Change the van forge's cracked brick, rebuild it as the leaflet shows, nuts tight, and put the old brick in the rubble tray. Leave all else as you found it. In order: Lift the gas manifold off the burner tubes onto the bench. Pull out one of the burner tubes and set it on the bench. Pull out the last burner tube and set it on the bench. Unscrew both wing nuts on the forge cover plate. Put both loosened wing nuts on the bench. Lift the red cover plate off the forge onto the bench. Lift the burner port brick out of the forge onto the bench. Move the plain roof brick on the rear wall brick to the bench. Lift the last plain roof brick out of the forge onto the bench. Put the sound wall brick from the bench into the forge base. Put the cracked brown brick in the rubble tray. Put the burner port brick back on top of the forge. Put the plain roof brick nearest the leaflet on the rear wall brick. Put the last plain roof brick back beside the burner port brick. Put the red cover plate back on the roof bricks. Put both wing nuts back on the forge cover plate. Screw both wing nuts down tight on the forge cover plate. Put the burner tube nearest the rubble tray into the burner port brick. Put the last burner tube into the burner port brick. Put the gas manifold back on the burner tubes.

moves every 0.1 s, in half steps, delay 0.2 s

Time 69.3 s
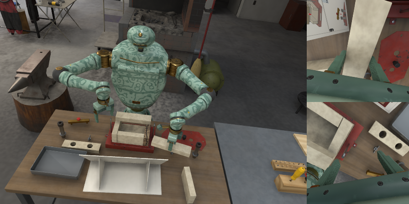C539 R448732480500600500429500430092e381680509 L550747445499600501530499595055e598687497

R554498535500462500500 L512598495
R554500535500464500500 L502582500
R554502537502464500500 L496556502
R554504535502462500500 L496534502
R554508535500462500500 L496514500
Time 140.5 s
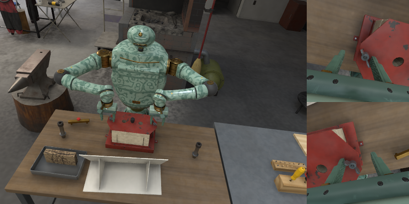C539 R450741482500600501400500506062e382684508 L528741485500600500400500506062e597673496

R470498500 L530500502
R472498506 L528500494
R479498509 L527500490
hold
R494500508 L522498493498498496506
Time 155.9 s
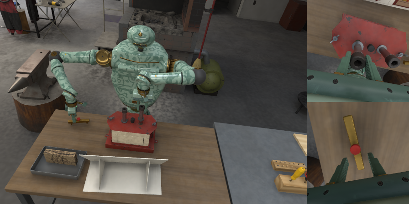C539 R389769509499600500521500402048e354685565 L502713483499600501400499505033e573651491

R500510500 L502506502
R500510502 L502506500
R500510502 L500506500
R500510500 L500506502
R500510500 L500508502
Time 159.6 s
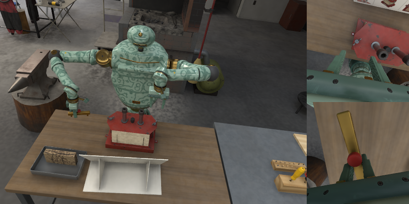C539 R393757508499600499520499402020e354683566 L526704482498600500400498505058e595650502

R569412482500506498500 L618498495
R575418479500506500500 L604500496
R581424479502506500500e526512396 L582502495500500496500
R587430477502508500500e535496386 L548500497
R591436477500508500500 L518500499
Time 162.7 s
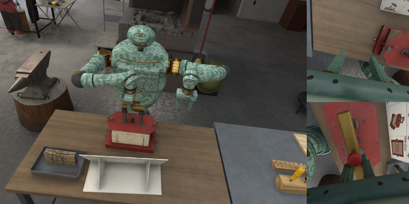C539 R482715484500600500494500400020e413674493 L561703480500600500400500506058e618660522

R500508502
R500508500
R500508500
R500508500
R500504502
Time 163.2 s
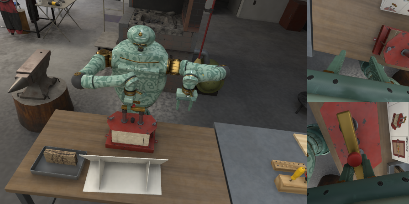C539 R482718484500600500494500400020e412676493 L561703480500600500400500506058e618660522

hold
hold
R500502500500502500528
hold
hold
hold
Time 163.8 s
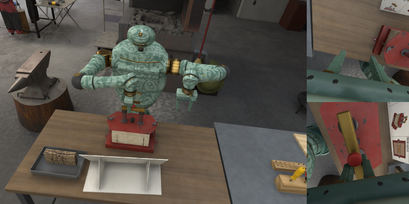C539 R482719484499600500493500400043e412677493 L561703480500600500400500506058e618660522

R498488502
R498468502
R490452503
R474446504e477466509
R450450503
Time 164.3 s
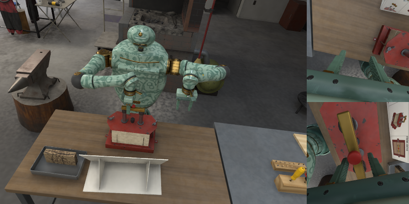C539 R482716484499600500493500400048e412675493 L561703480500600500400500506058e618660522

R424460505
R408470507
R402480508
R400488508502498500500e417506547
R402494508e419514551
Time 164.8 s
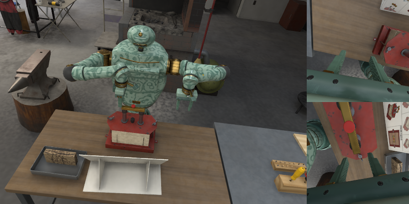C539 R468705484500600499493499400048e399667498 L561703480500600500400500506058e618660522

R408498505e429508552
R426500504e445498547
R452502505e464494534
R478502503
hold
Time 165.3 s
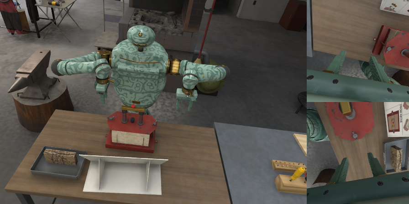C539 R444703486501600500494500400048e379669511 L561703480500600500400500506058e618660522

hold
hold
hold
hold
hold
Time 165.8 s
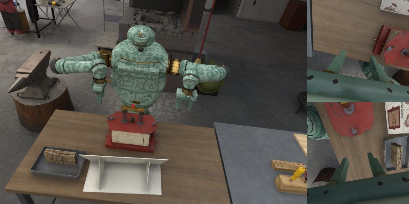C539 R441703486500600500494500400048e377668514 L561703480500600500400500506058e618660522

hold
hold
hold
hold
hold
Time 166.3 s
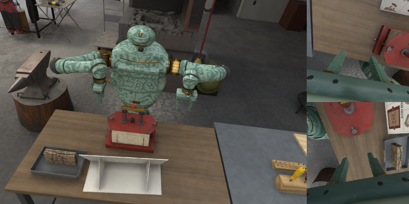C539 R441703486500600500494500400048e377668514 L561703480500600500400500506058e618660522

done
